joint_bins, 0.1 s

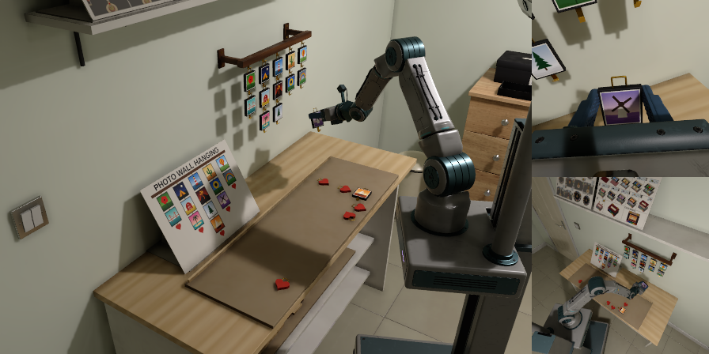R joints 61 40 -1 105 -37 -38 26, 457 -574 265, 72 -58 -37, -65 -76 -7, 57. Torso joints 598. Base. Camera 388 1290 1061, 13 -85 -50, -99 -14 -1

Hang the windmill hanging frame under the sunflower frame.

128 134 131 113 116 123 133 113 128 128 128 128
